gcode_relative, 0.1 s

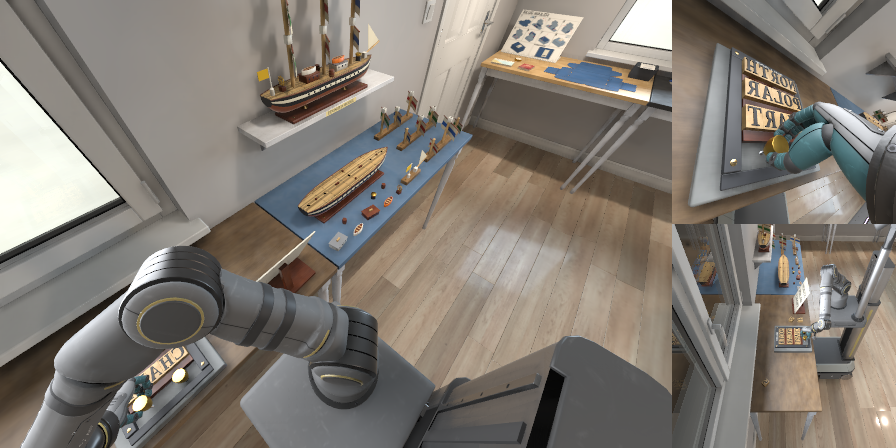R 327 323 65, 0 0 -100, 77 -64 0, 21, tips 13 21 104, 20 54 105, 5 55 105. Base. Head -48 50. Camera -9 102 696, 43 -49 -76, -75 -67 0

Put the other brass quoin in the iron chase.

G91 G1 X0.7 Y0.5 Z-2.9 A0.0 B0.0 C0.0 S6.4
